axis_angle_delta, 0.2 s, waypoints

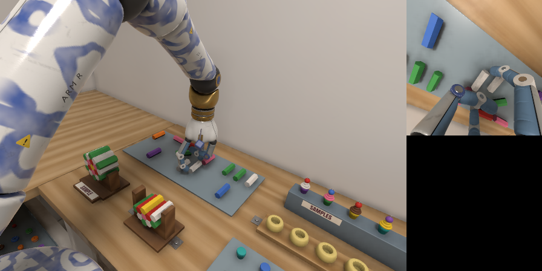R 579 10 853, 0 -1 -100, 9 100 -1, 58, tips 0 29 102, 36 21 146, -36 21 146. Base. Camera 81 -240 1252, 79 39 -48, 47 -88 7

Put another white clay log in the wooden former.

position: 0.0 0.0 -0.3; gripper: 5.9; thumb: 0.0 0.0 0.0; index: 0.0 0.0 0.0; middle: 0.0 0.0 0.0
base: 0.0 0.0 0.0
